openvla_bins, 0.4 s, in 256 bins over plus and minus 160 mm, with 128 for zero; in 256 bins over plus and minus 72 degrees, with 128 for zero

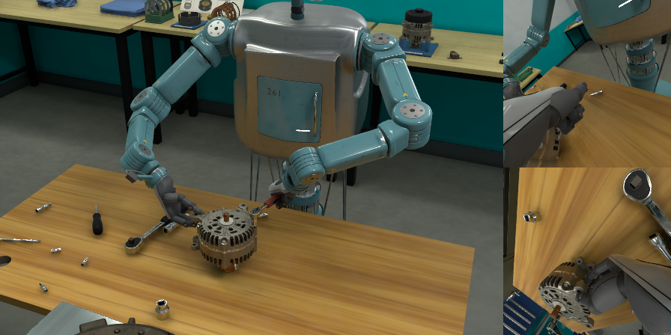R -134 118 1499, 87 22 -44, 2 87 48, 7, tips 18 38 122, 22 67 126, 4 53 121. L 94 122 1544, 16 83 53, 72 27 -64, 0, tips 54 -100 78, 23 -43 57, 5 -40 53. Base. Camera 958, -1 -87 -48

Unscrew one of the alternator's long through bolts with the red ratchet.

128 128 128 128 128 128 1 128 128 128 128 128 128 128 128 128 152 154 82 131 181 158 0 128 128 128 128 128 128 128 128 128 128 128 128
